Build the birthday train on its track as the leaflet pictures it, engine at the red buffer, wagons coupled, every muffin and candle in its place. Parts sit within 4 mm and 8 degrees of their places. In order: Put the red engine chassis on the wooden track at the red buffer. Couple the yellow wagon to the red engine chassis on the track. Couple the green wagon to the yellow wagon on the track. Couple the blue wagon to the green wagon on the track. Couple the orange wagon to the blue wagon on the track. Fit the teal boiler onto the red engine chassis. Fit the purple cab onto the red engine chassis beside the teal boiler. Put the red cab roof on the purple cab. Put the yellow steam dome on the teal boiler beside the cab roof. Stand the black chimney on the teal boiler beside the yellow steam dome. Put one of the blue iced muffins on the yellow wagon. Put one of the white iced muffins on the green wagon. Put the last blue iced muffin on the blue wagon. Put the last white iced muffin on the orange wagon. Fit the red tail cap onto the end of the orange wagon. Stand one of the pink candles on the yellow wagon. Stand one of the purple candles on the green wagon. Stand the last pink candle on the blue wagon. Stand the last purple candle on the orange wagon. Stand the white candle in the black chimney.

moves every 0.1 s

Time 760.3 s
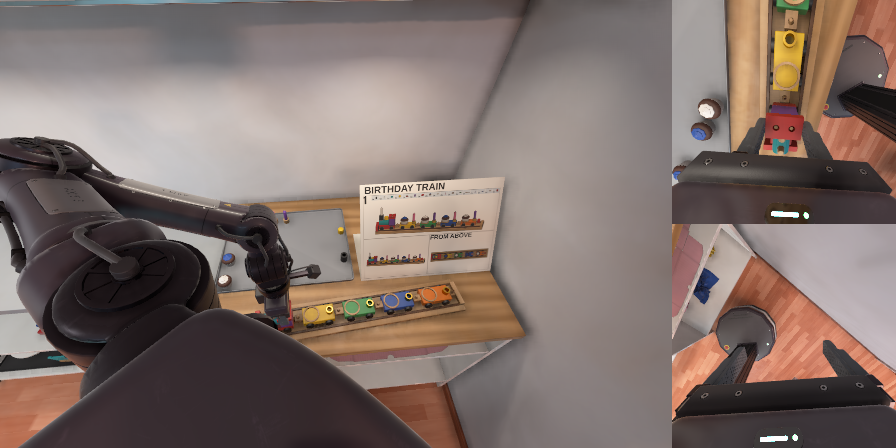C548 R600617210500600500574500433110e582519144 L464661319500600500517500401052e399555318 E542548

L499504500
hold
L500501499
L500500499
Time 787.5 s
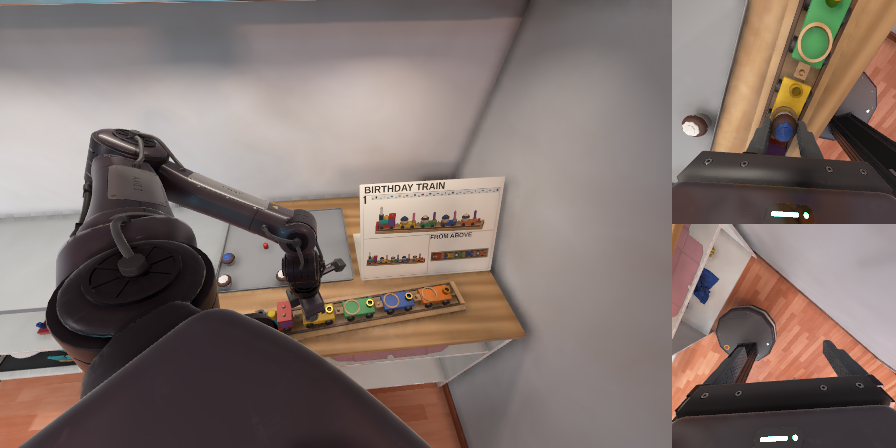C548 R600617210500600500574500433110e582519143 L480667322500600500542500409036e417561334 E542548

L499504499
L499504499
L499503500
hold
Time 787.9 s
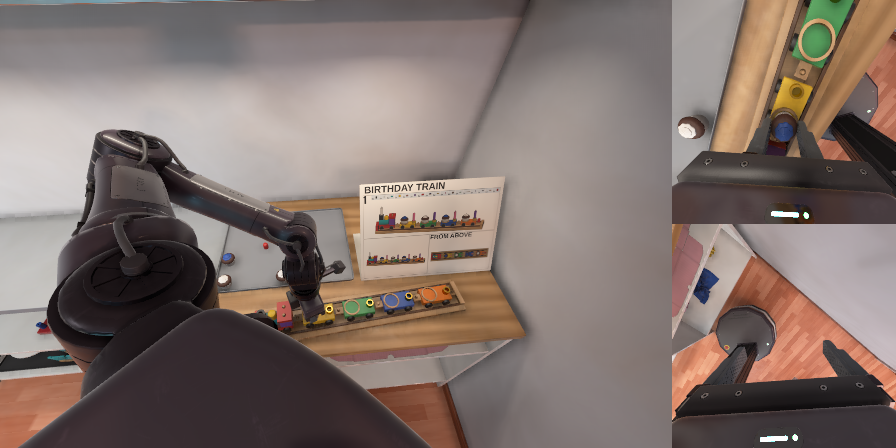C548 R600617210500600500574500433110e582519143 L480669322500600500542500409036e417561334 E542548

hold
hold
L500500499500500500519
hold
hold
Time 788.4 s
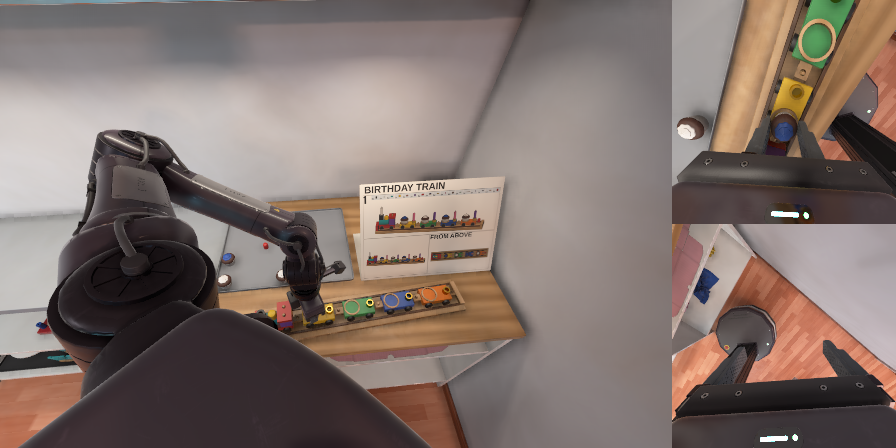C548 R600617210500600500574500433110e582519143 L480669322500600500542500409045e417561335 E542548

hold
hold
hold
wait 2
L499492500
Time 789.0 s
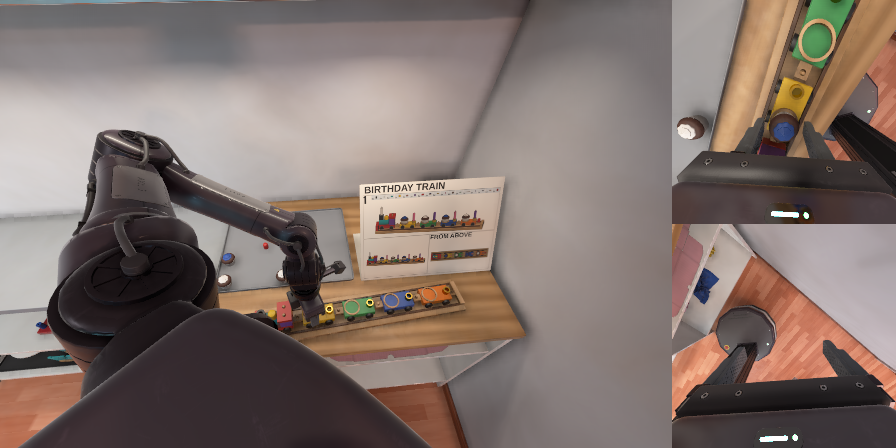C548 R600617210500600500574500433110e582519143 L480669322500600500542500409055e417561335 E542548

L499484500
L498476501
L495473504500502500506
L488481514500504500500
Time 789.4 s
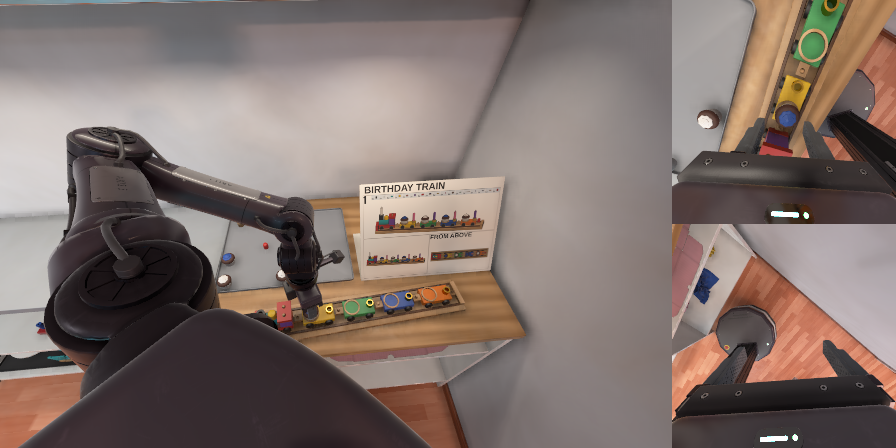C548 R600617210500600500574500433110e582519143 L479659324500600500540500408055e413558332 E542548

L480491525500506500500
L471497537500509500500
L465500546501511500500
L464504547501512500500
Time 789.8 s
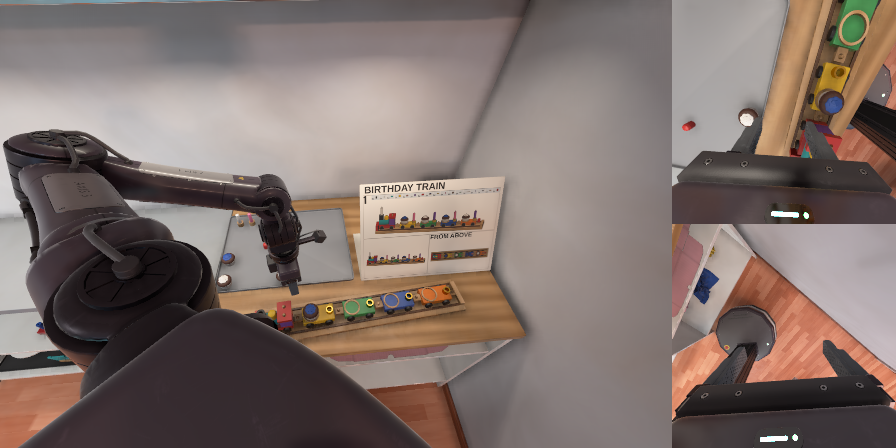C548 R600617210500600500574500433110e582519143 L466658341500600500527500404061e403555323 E542548

L467509542500511500500
L475517531500508501500
L484523521501505501500
L492521510501503500500
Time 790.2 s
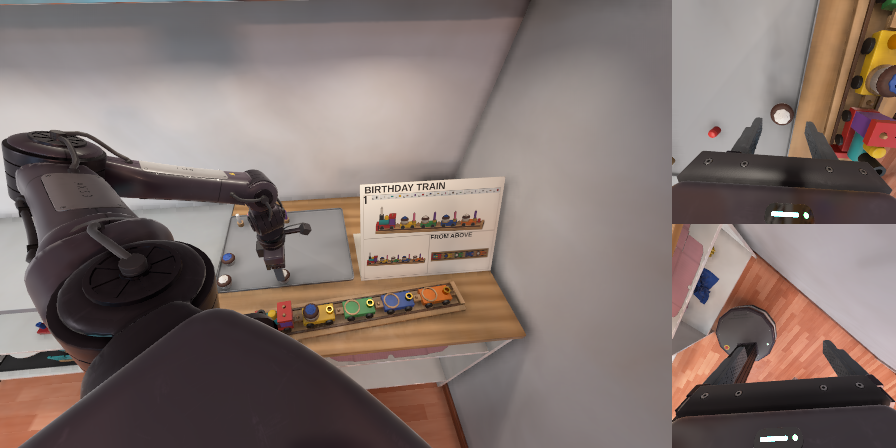C548 R600617210500600500574500433110e582519143 L456666354500600500516500401061e403555322 E542548

L497514502
L499506499
hold
hold
hold
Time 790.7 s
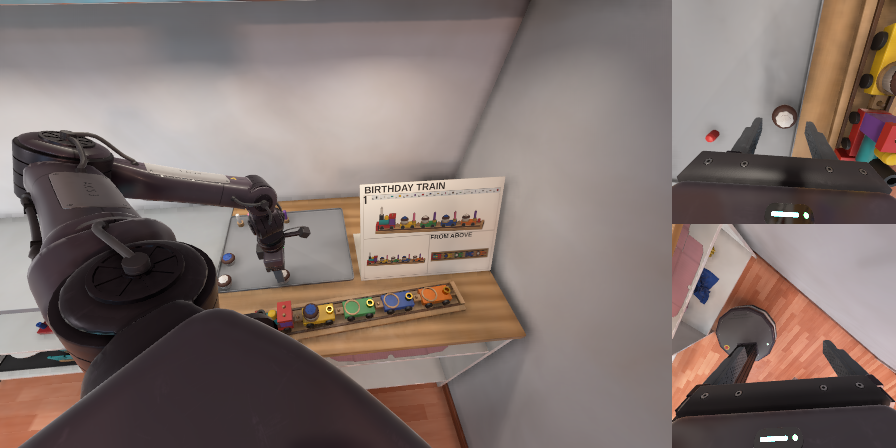C548 R600617210500600500574500433110e582519143 L456669354500600500516500401061e404556323 E542548

hold
hold
L500503499
L501507499
L501512499
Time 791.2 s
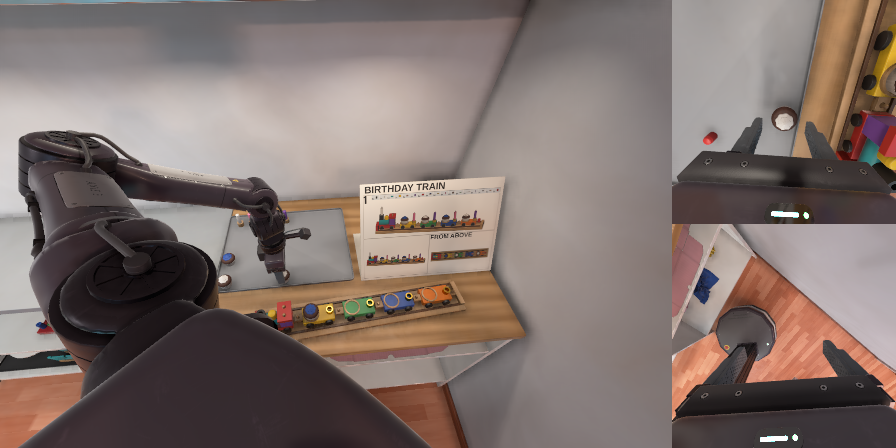C548 R600617210500600500574500433110e582519143 L456671354500600500516500401061e405556324 E542548

L500515499
L499513499
L500508499
L500503499
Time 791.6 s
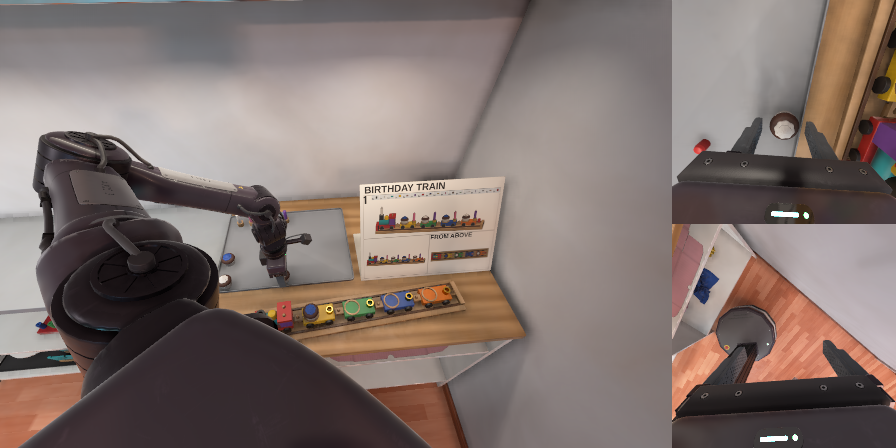C548 R600617210500600500574500433110e582519143 L456676354500600500516500401061e407557326 E542548

hold
hold
L500499499500500500473
hold
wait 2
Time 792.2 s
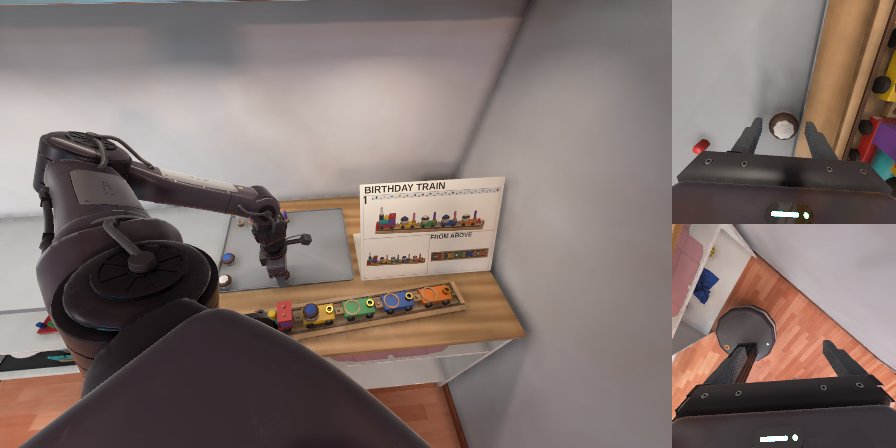C548 R600617210500600500574500433110e582519143 L456676354500600500516500401057e407557326 E542548

hold
hold
hold
hold
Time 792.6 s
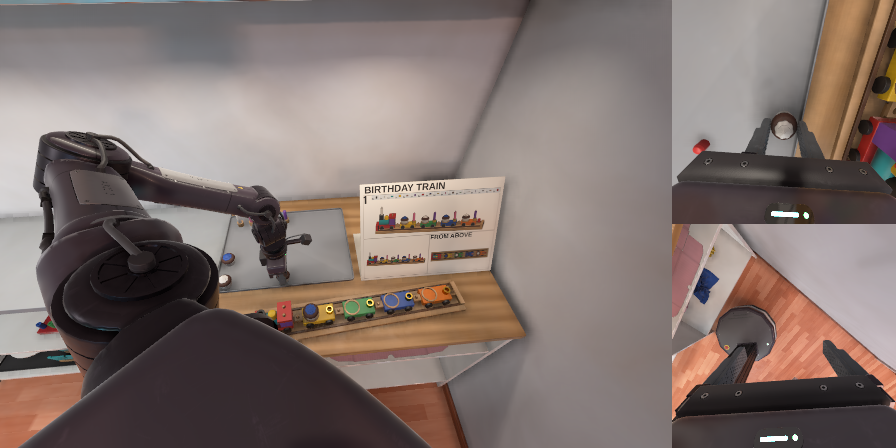C548 R600617210500600500574500433110e582519143 L456676354500600500516500401037e407557326 E542548

hold
L500494500
L500487499500500500497
L502476498
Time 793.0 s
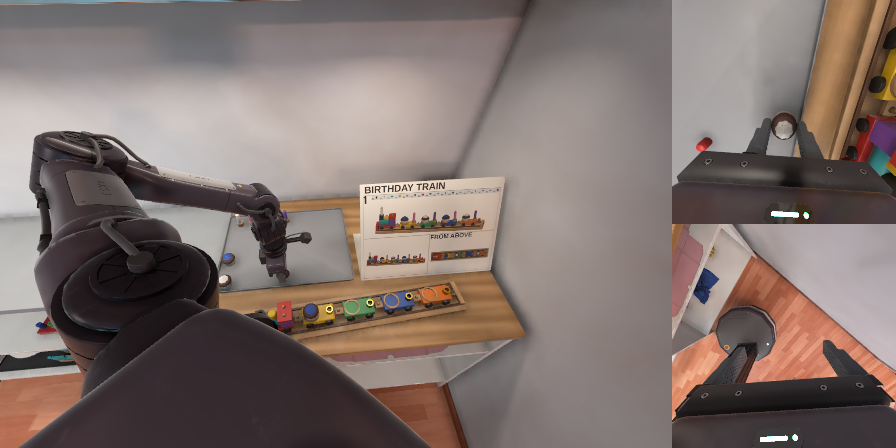C548 R600617210500600500574500433110e582519143 L456673354500600500516500401036e406557325 E542548

L506469496
L515473491
L525481486
L536490480
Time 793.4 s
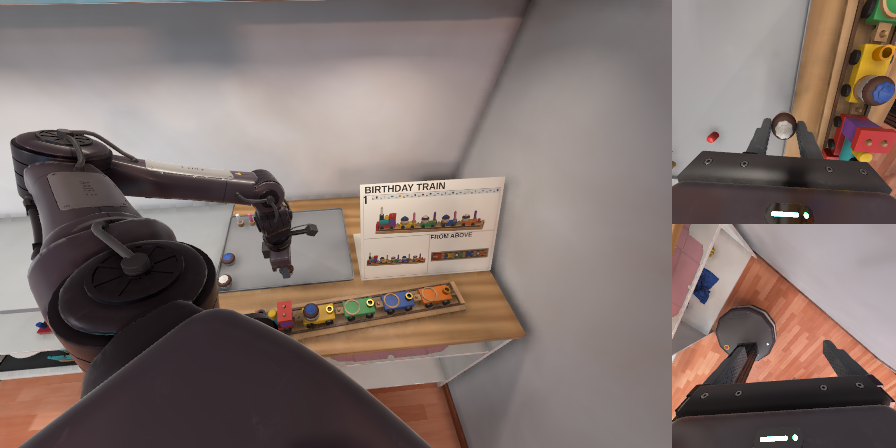C548 R600617210500600500574500433110e582519144 L463662351500600500516500401036e405555324 E542548

L546497476
L551500473e535508530
L553500471
L552498472
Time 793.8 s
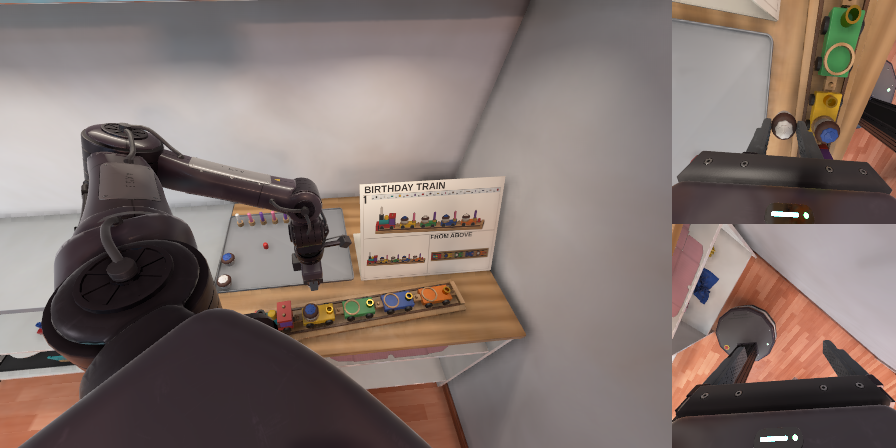C548 R600617210500600500574500433110e582519143 L482662341500600500516500401036e419559336 E542548

L550500471
L544501475
L535502480
L524504486e531504508
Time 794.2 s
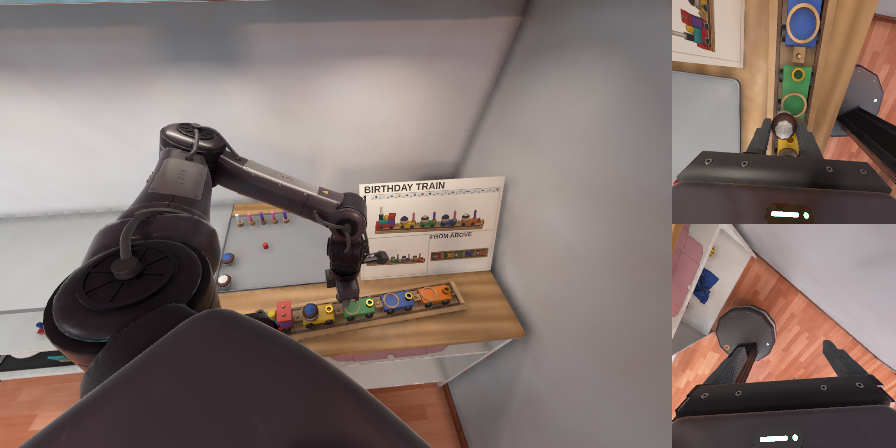C548 R600617209500600500574500433110e581519143 L504662329500600500516500401036e438563344 E542548

L513506492
L505504496
hold
hold
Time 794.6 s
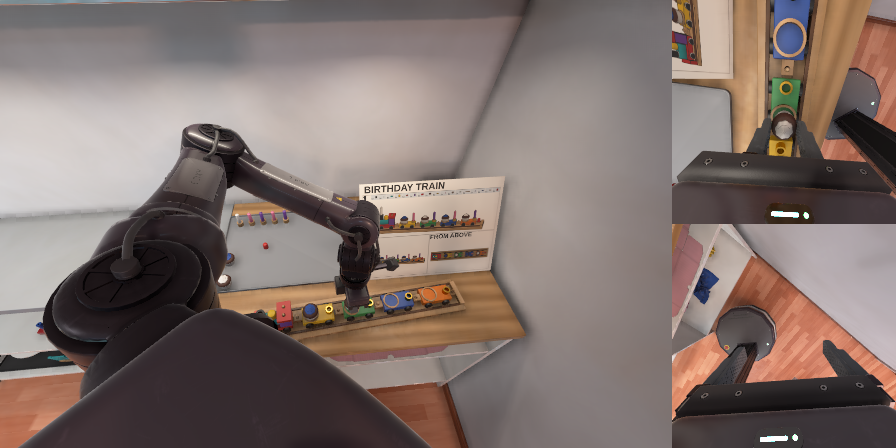C548 R600617209500600500574500433110e581519143 L508664326500600500516500401036e444564345 E542548

hold
hold
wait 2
L500501500
L500503500
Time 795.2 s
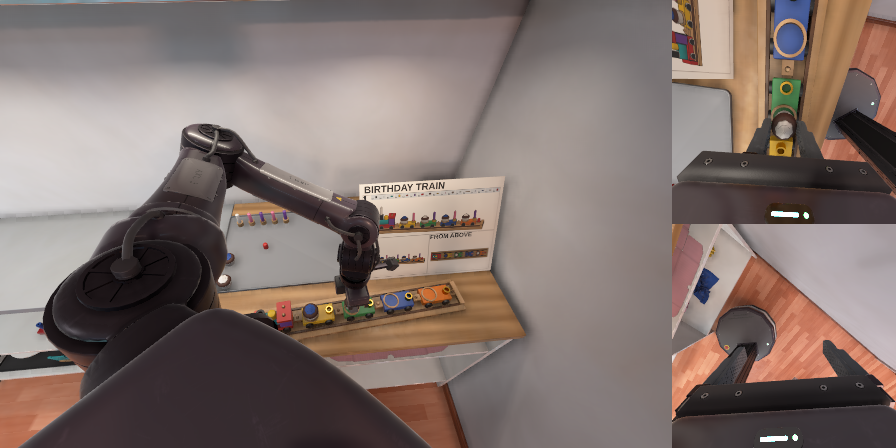C548 R600617209500600500574500433110e581519143 L508664327500600500516500401036e444564345 E542548

L499504500
L499504500
L499504499
L499504499
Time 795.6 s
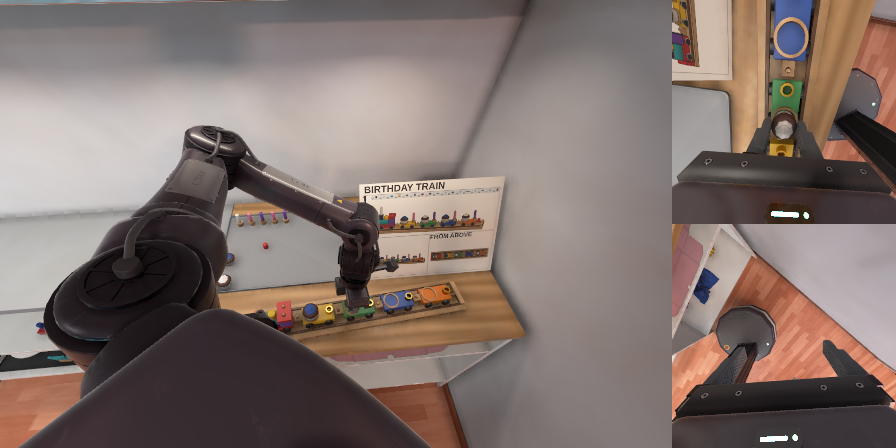C548 R600617209500600500574500433110e581519143 L508666327500600500516500401036e444565345 E542548

L499503499
L499501500
L499500500
hold
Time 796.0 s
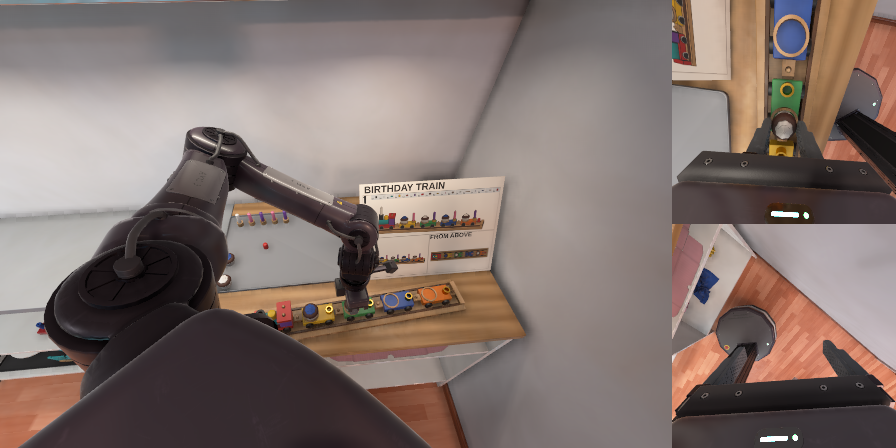C548 R600617209500600500574500433110e581519143 L508667327500600500516500401036e444565345 E542548

hold
L499499499500500500519
hold
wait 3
L499500500
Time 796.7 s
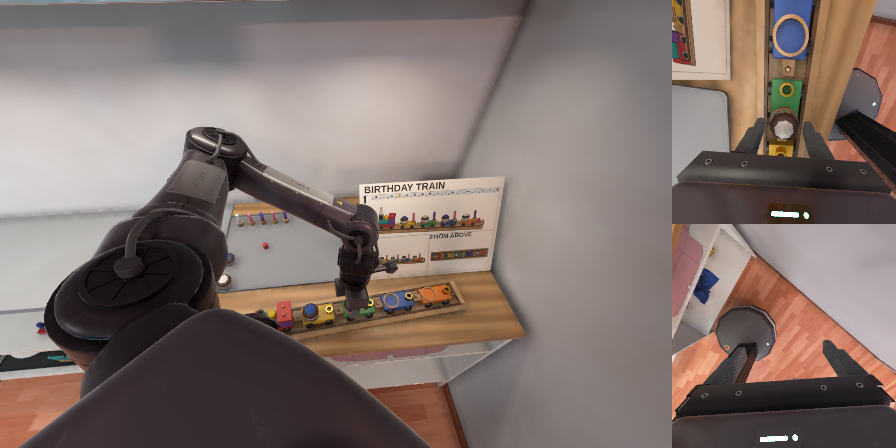C548 R600617209500600500574500433110e581519143 L508667327500600500516500401055e444565345 E542548

hold
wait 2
L499493500
L499486500
L498485500
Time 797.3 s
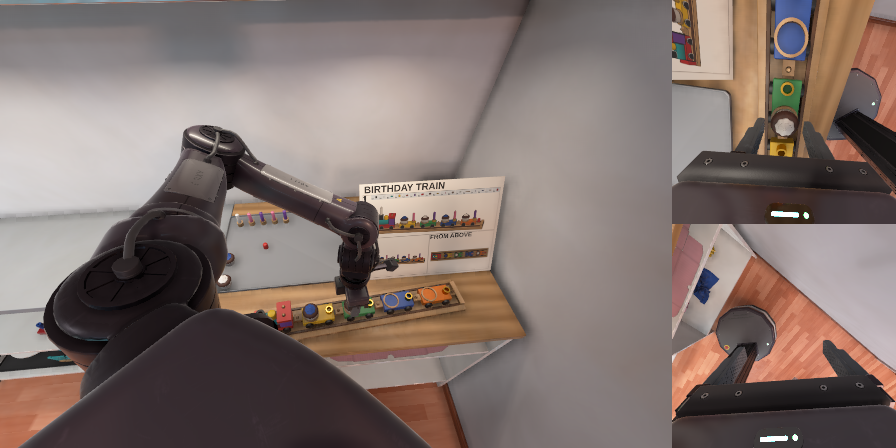C548 R600617209500600500574500433110e581519143 L508664327500600500516500401055e443564345 E542548

L493489501500500500506
L483494506
L472498512
L459499518500499500500
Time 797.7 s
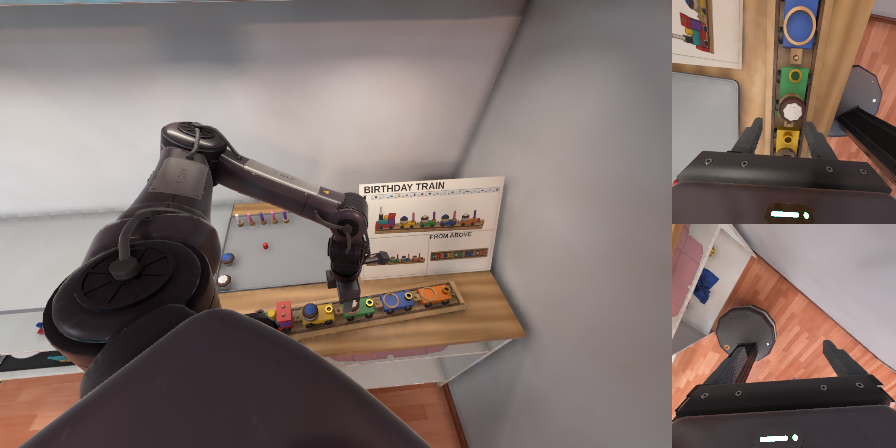C548 R600617209500600500574500433110e581519143 L501661330500600500516500401061e435562343 E542548

L448500521
L442500523
L440500525
L440499526
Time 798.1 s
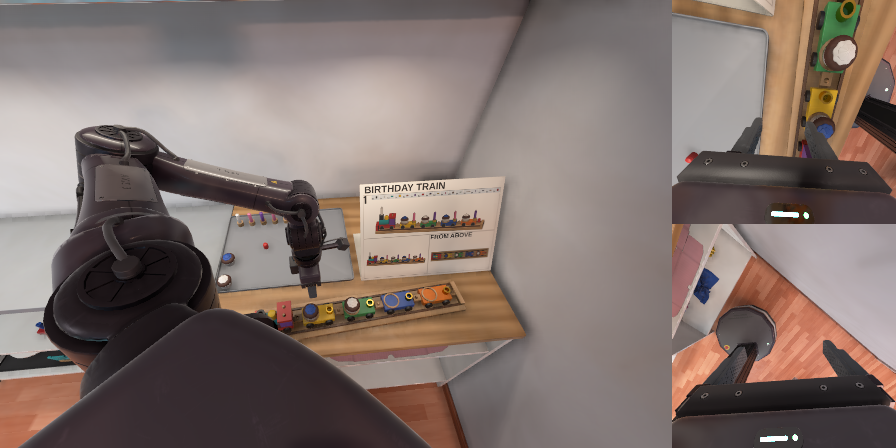C548 R600617209500600500574500433110e582519143 L477661340500600500517500401061e412558331 E542548

L439499526
L440500525500499500500
L440500525e475494470
L440499525e480497473
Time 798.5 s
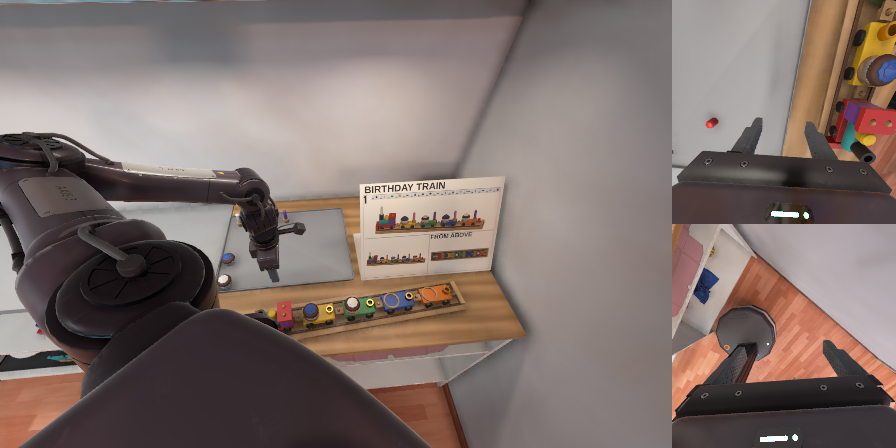C548 R600616210500600500574500433110e582519143 L454661350500600500518500402061e398553316 E542548

L440499525e485496479
L440500525e490497485
L442503524
L449509521500499500500
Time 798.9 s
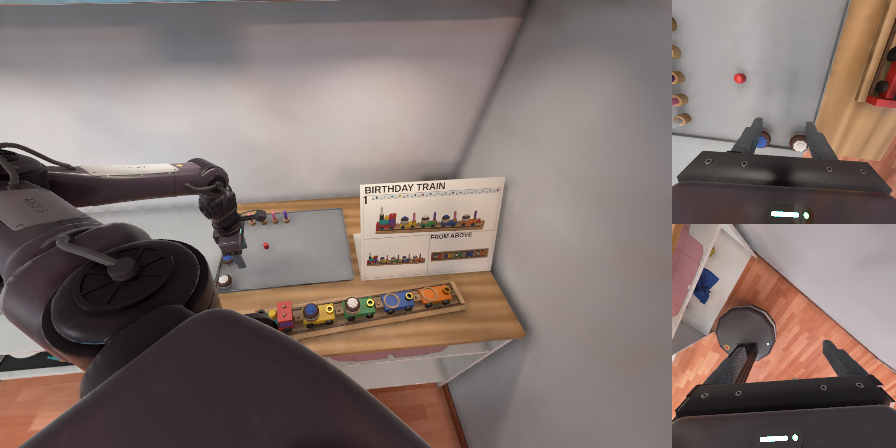C548 R600617210500600500574500433110e583519144 L425662363500600500518499402061e394552309 E542548

L457514517
L471514512
L483511507501500501500
L493505503
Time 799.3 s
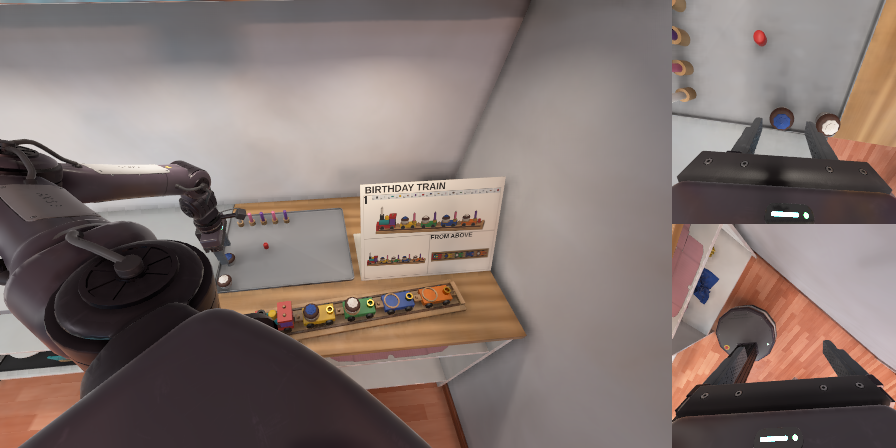C548 R600617210500600500574500433110e583519143 L411668369500600499518499402061e396553312 E542548

hold
hold
hold
hold
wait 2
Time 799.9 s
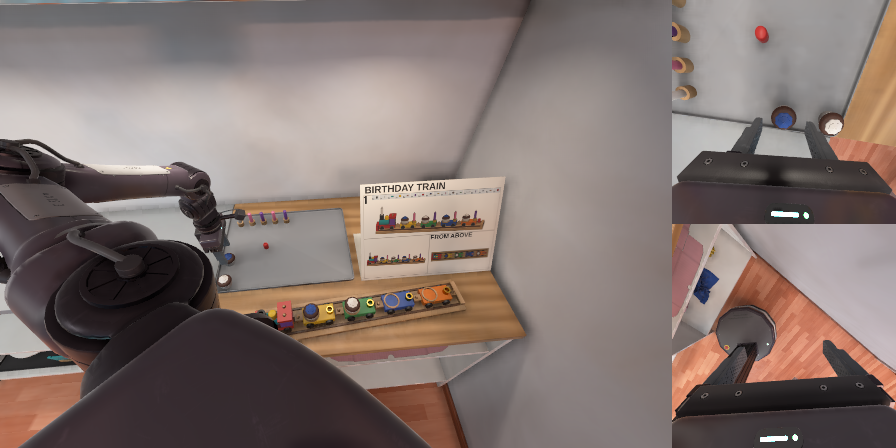C548 R600617210500600500574500433110e583519143 L410669369500600500518500402061e396553312 E542548

L501499498
hold
hold
hold
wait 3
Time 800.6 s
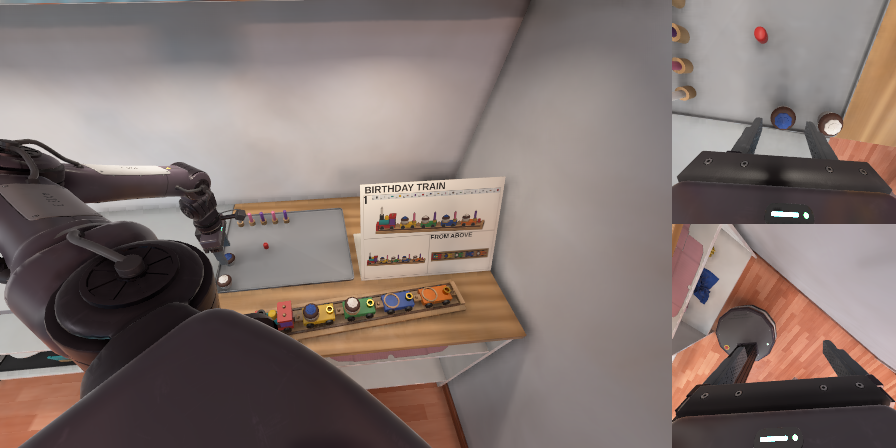C548 R600617210500600500574500433110e582519143 L410669369500600500518500402061e396553312 E542548

L499503499
L499507499
L499513500
L500518500
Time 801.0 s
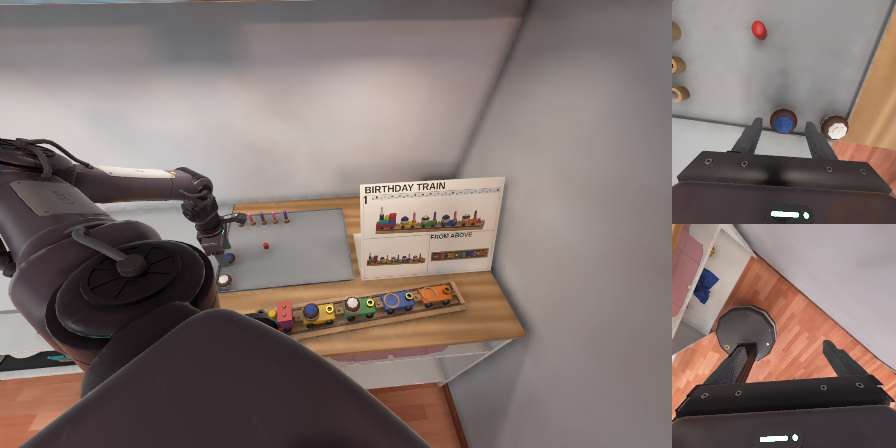C548 R600617210500600500574500433110e583519143 L410673369500600500518500402061e397553315 E542548

L500515499
L500509499
L500504499
hold
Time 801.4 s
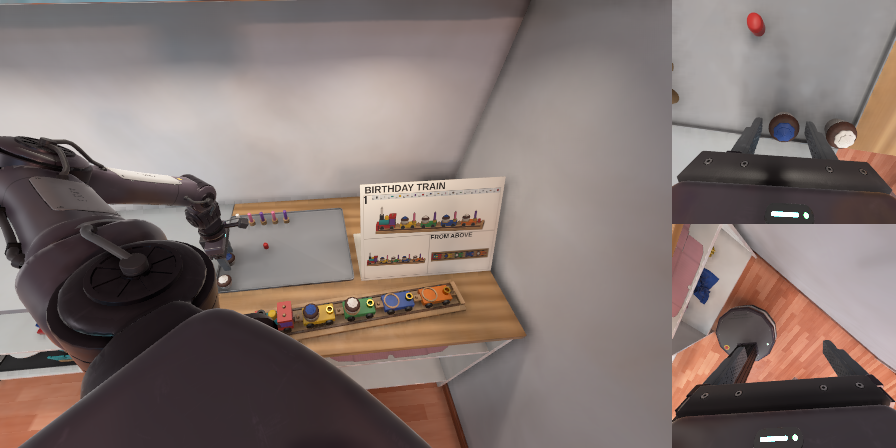C548 R600617210500600500574500433110e582519143 L410677369500600500518500402061e399554317 E542548

hold
L500499499500500500473
hold
hold
hold
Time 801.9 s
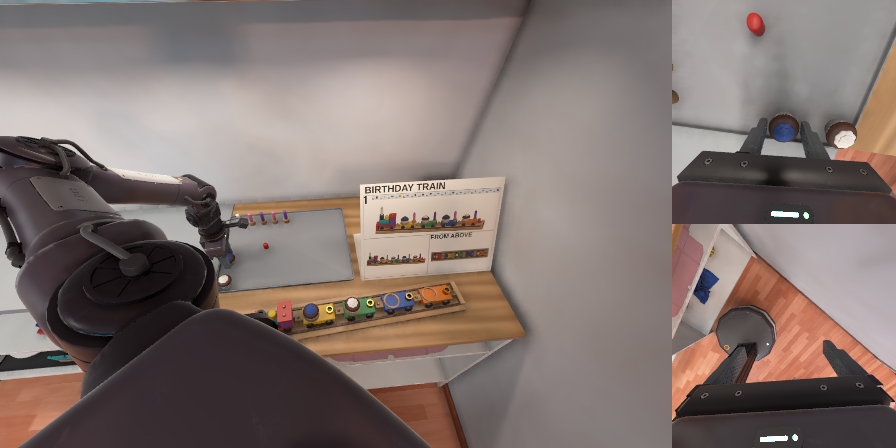C548 R600617210500600500574500433110e582519143 L410678369500600500518500402042e399554318 E542548

hold
hold
hold
hold
hold
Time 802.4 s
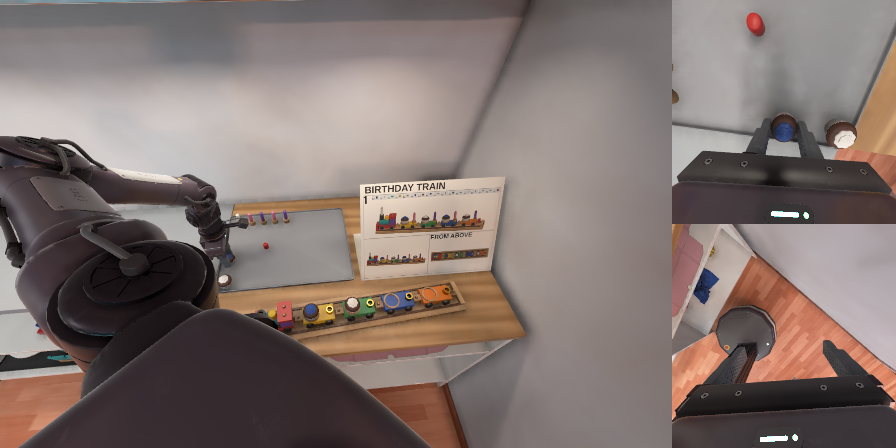C548 R600617210500600500574500433110e582519143 L410678369500600500518500402036e399554318 E542548

L500493499501500500497
L501485499
L504473497500500500500
L511464495
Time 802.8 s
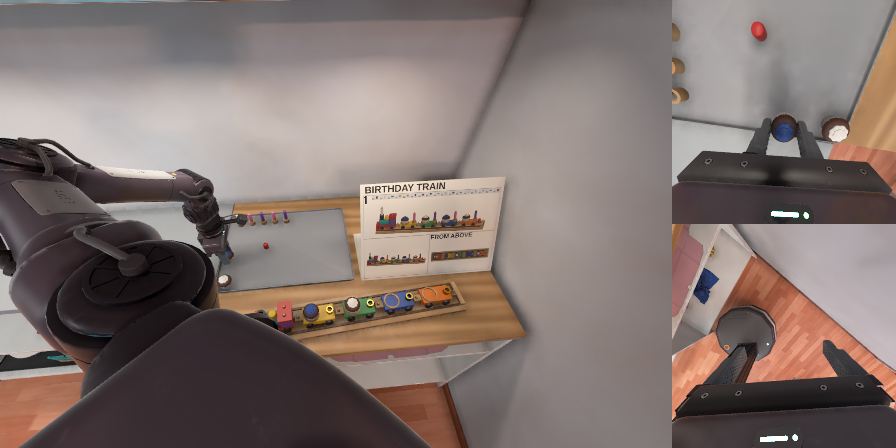C548 R600617210500600500574500433110e583519143 L411671369500600500518500402036e397553313 E542548

L522464492e489498483
L534470489
L546482486
L554493483
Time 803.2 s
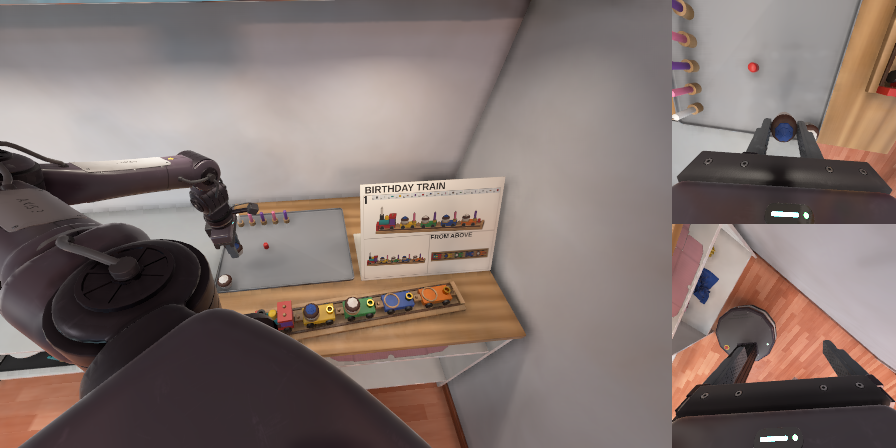C548 R600617210500600500574500433110e583519144 L425659365500600500518500402036e394552309 E542548

L558498482
L559499481
L559499480
L559499481
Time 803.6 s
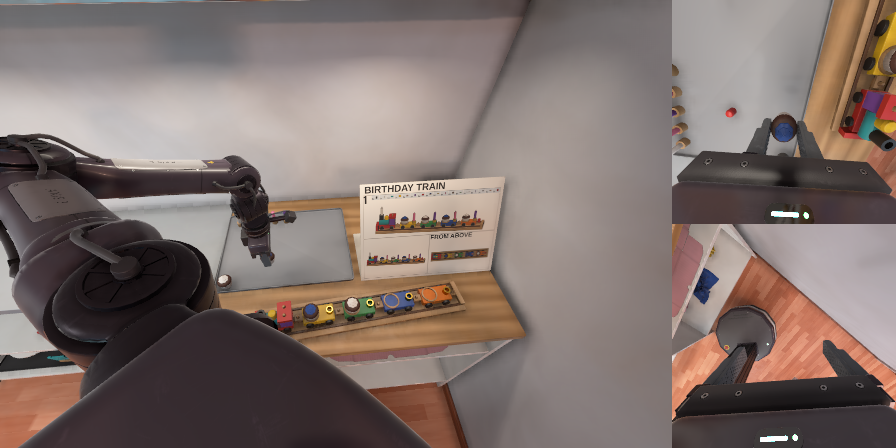C548 R600617210500600500574500433110e582519143 L451658357499600500518500402036e399554318 E542548

L560499481
L560499481
L559499481
L559499481e542508532
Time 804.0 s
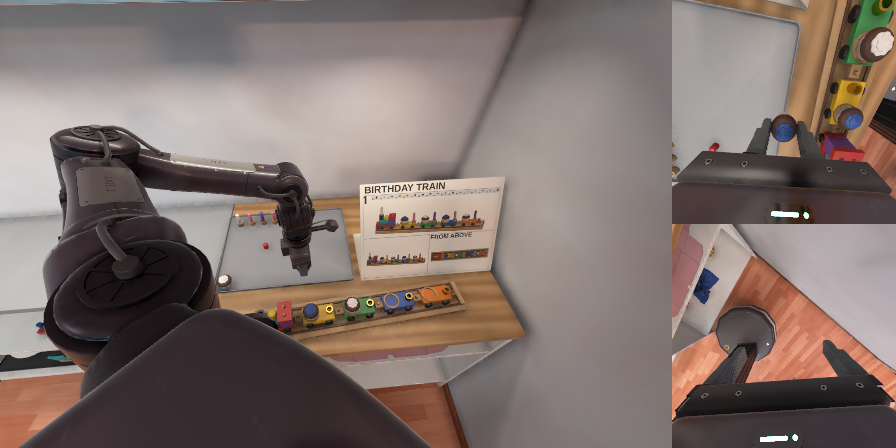C548 R600617210500600500574500433110e582519143 L477658349500600500518500402036e413558332 E542548

L559499481e549505531
L559499482
L558499482
L559500481
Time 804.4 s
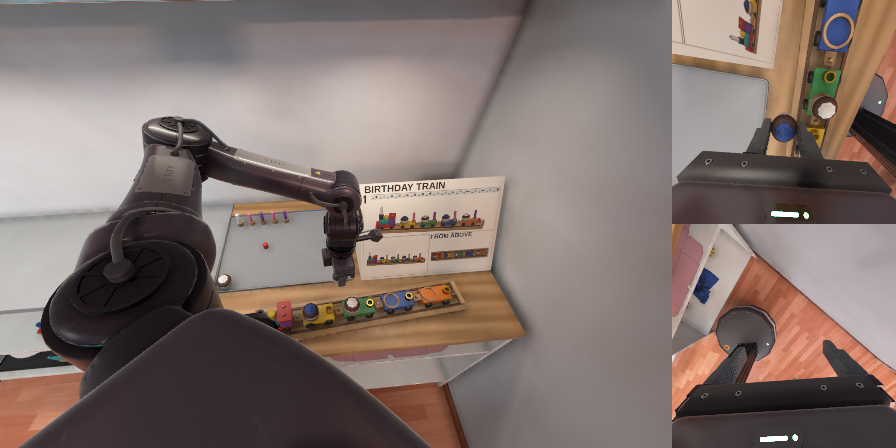C548 R600616209500600500574500433110e582519143 L500658342499600500518500402036e436560343 E542548

L558501481500500499500
L556503482e559507506
L549509485
L539514488
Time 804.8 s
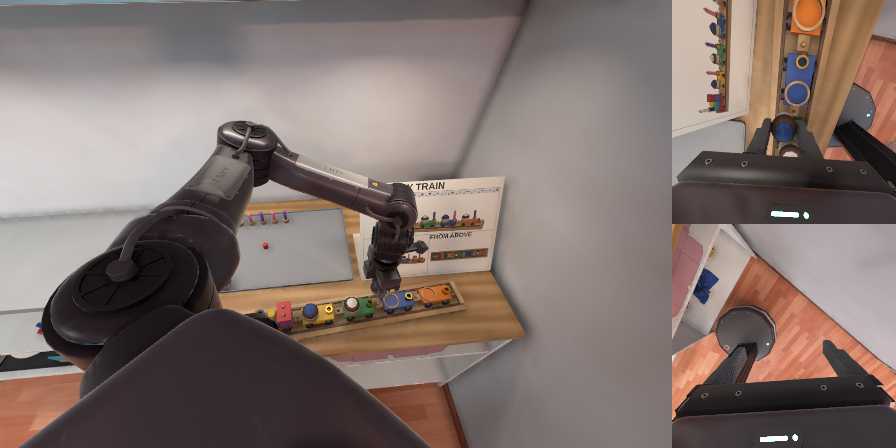C548 R600617209500600500574500433110e581519143 L528661334500600500518500402036e460564347 E542548

L526514491
L515510494
L505506498
hold
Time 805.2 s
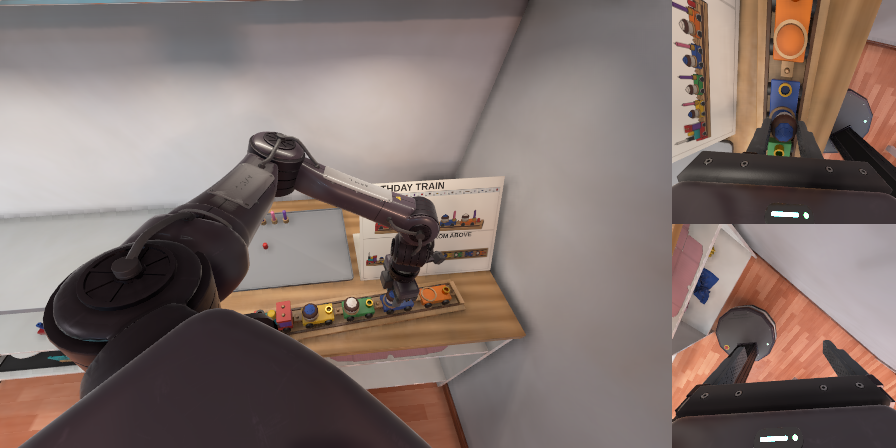C548 R599617209500600500574500433110e581519143 L536665331500600500518500402036e469568345 E542548

hold
L499499500
hold
hold
L498499500
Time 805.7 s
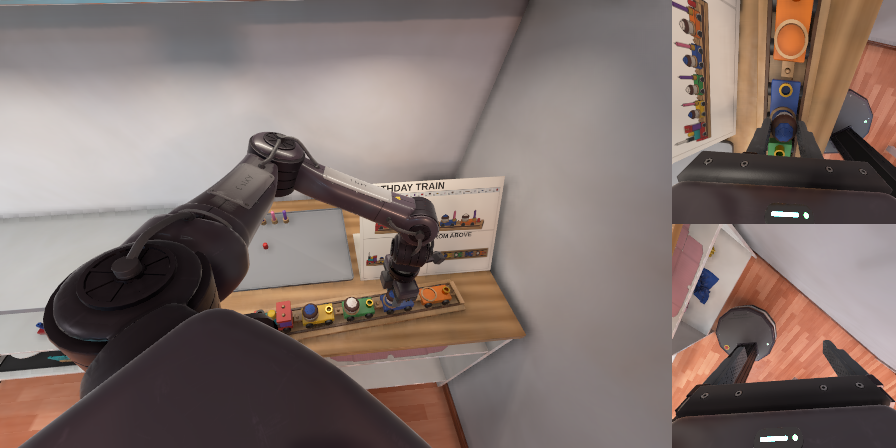C548 R600617209500600500574500433110e581519143 L536666331500600500518500402036e469568345 E542548

hold
L498499501
hold
hold
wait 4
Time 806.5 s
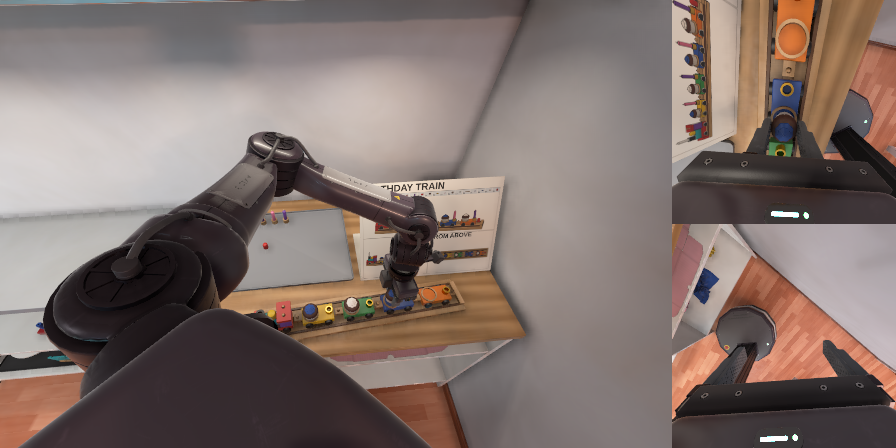C548 R600617209500600500574500433110e581519143 L536665331500600500518500402036e469568345 E542548

L498501499
L498503500
L498504500
L498505500
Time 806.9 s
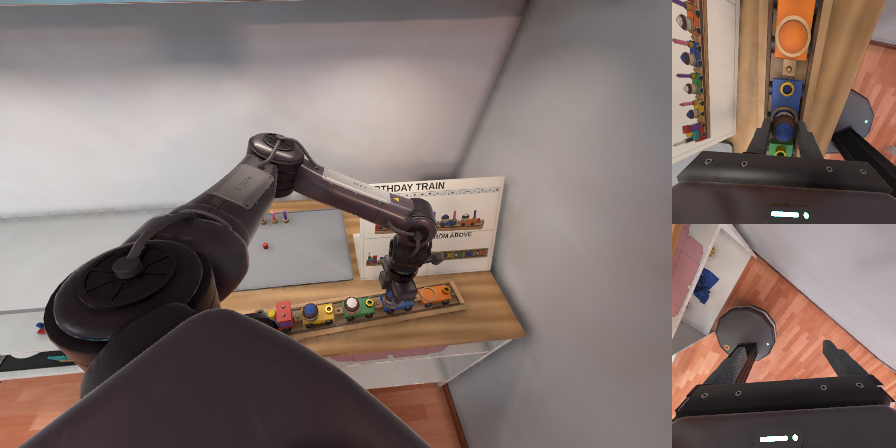C548 R600617209500600500574500433110e581519143 L535667331500600500518500402036e469568345 E542548

L499505500
L499504500
L499503499
hold
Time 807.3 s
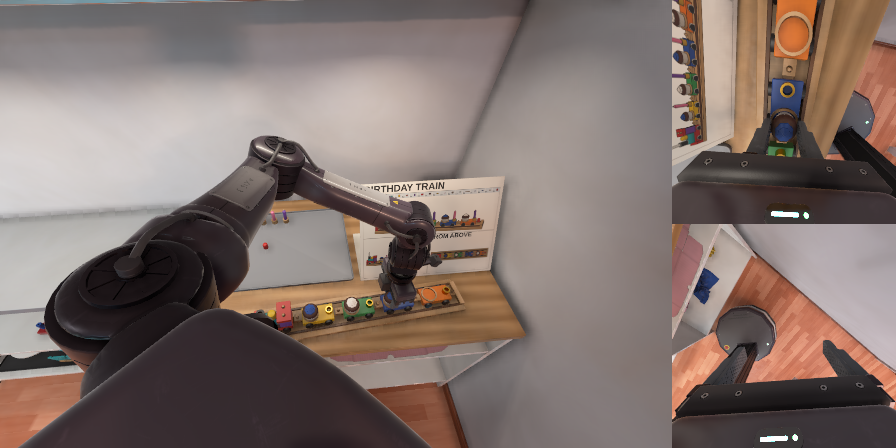C548 R600617209500600500574500433110e581519143 L535669331500600500518500402036e469569345 E542548

hold
L499499500
hold
L499499500500500501519
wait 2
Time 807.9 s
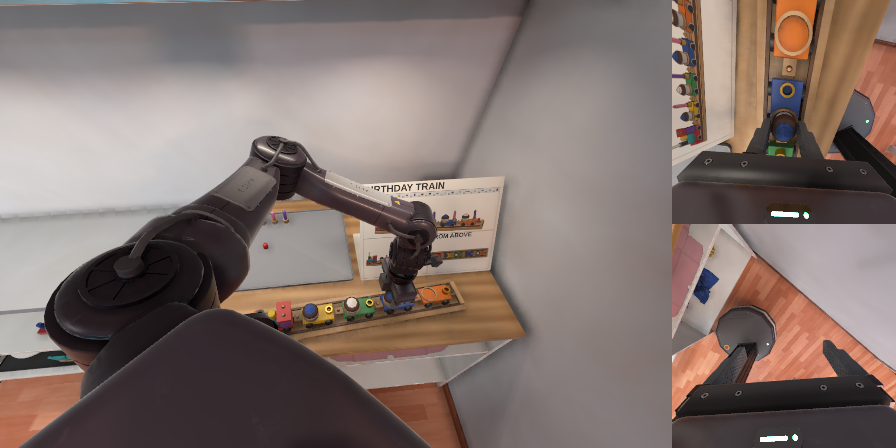C548 R600617209500600500574500433110e581519143 L535669331499600500518500402044e470569345 E542548

hold
hold
hold
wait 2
L499493500
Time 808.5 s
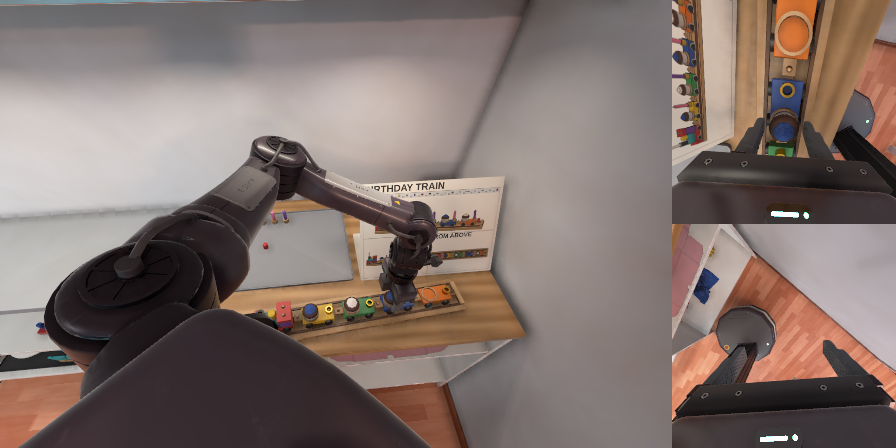C548 R600617209500600500574500433110e581519143 L535669331499600500518500402055e470569345 E542548

L498485500
L495480500
L488479501500500500506
L477485503e478489504
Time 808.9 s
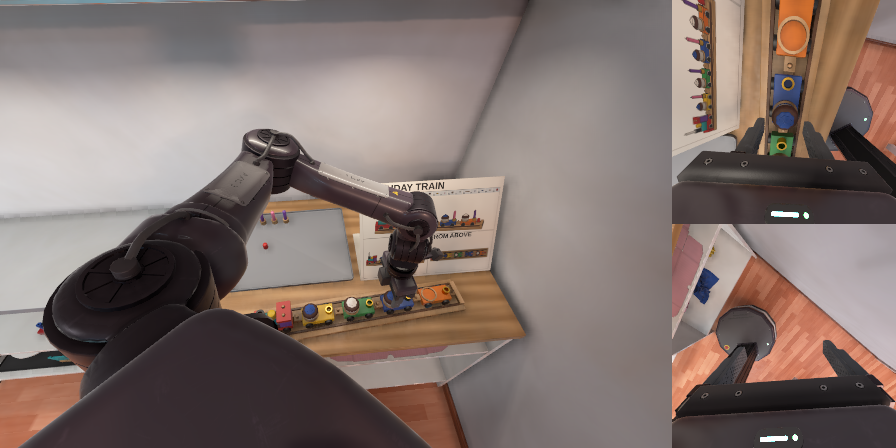C548 R600617209500600500574500433110e581519143 L533661332499600500518500402055e466566346 E542548

L465494505e468492503
L451499507e455495500
L440500508e442494496
L435500509e438493490
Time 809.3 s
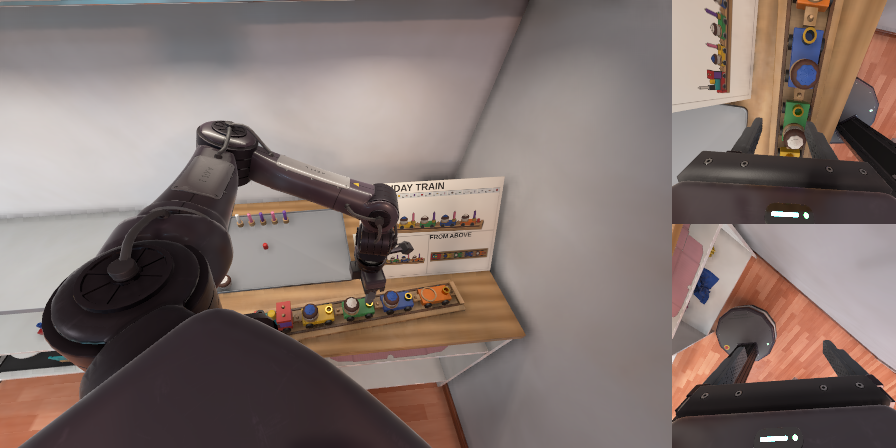C548 R600617209500600500574500433110e581519143 L513660335499600500518500402061e446563346 E542548

L435500509e436491484
L434500509
L435499509500501500500
L435500508
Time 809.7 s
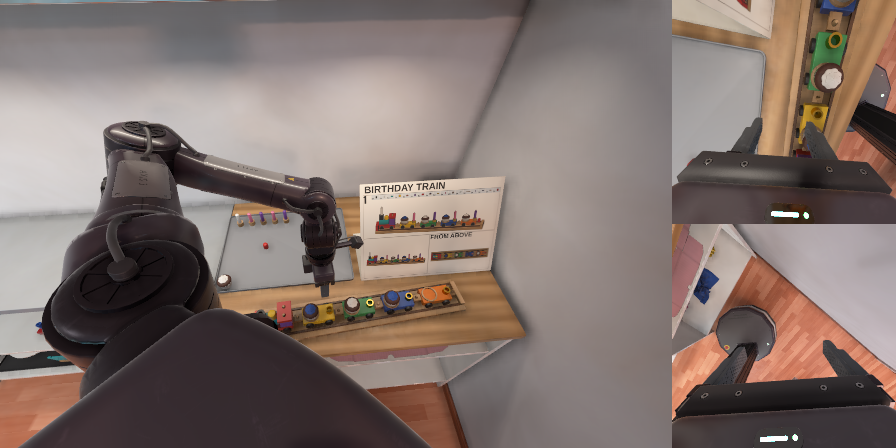C548 R600617209500600500574500433110e582519143 L485660339500600500518500402061e418559335 E542548

L435500508
L434500509
L434499509
L435499509500500500500e467491455
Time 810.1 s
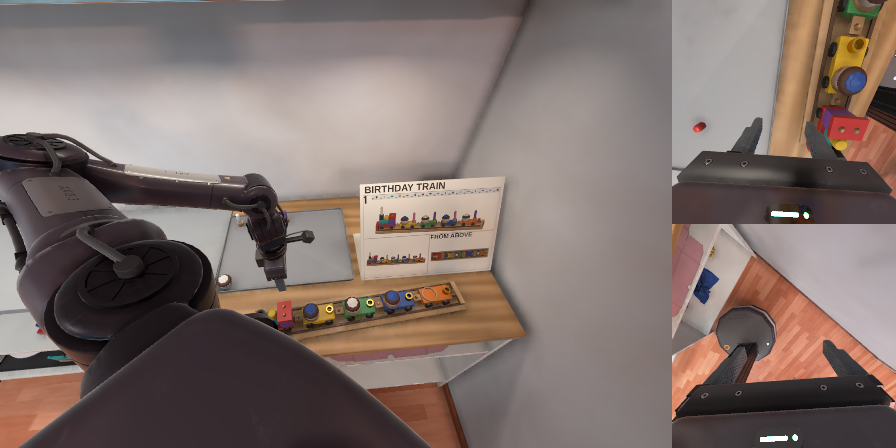C548 R600617210500600500574500433110e582519143 L460660342500600500518500402061e398553316 E542548

L436500509
L435502509
L437505508
L444512507
